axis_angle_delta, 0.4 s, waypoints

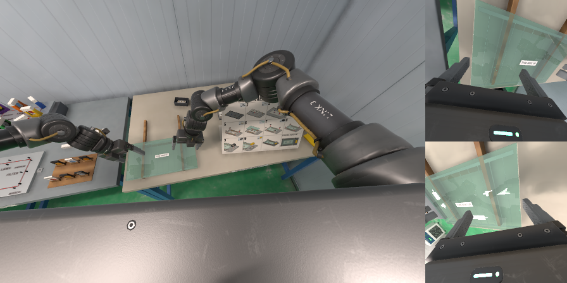R 450 109 923, -4 34 -94, 12 -93 -34, 110. L 415 366 922, 4 -34 -94, 12 -93 34, 110. Base. Camera 116 -4 1553, 49 -3 -87, -6 -100 0

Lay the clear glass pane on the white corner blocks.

right position: -0.1 0.0 -2.9; rotation: -0.11 0.67 -0.74 0.7
left position: -0.1 0.0 -2.9; rotation: 0.15 0.02 0.99 1.1
base: 0.0 0.0 0.0
